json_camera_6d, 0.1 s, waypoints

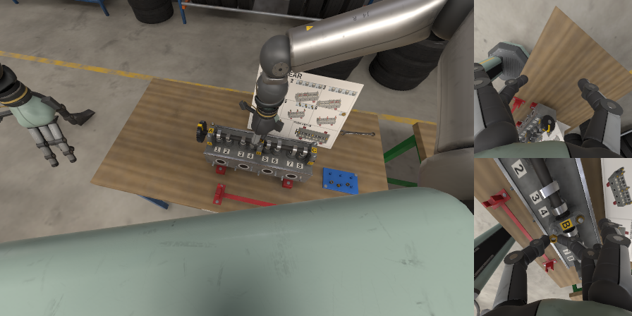R 84 -65 645, 1 45 89, 59 -73 36, 8, tips 0 -13 145, 23 78 145, 0 13 146, -23 78 145. L -505 -74 552, -1 44 90, -29 -86 42, 83, tips 0 52 145, 23 -102 130, 0 -49 146, -23 -102 129. Base. Camera 779, 0 -44 -90
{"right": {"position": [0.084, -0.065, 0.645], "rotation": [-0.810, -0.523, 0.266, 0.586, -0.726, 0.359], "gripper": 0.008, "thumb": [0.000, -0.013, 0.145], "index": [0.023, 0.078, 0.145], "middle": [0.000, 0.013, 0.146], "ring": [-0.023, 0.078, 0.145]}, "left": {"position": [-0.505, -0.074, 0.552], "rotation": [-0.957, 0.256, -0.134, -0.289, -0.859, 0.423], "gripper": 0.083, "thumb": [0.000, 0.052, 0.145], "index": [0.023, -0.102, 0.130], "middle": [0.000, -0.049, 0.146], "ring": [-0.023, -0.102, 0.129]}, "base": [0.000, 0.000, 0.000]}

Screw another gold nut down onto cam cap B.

{"right": {"position": [0.085, -0.062, 0.650], "rotation": [-0.809, -0.523, 0.267, 0.587, -0.726, 0.358], "gripper": 0.000, "thumb": [0.000, -0.007, 0.143], "index": [0.023, 0.077, 0.146], "middle": [0.000, 0.003, 0.142], "ring": [-0.023, 0.078, 0.145]}, "left": {"position": [-0.505, -0.074, 0.553], "rotation": [-0.955, 0.262, -0.139, -0.297, -0.857, 0.422], "gripper": 0.084, "thumb": [0.000, 0.052, 0.145], "index": [0.023, -0.102, 0.130], "middle": [0.000, -0.049, 0.146], "ring": [-0.023, -0.102, 0.130]}, "base": [0.000, 0.000, 0.001]}
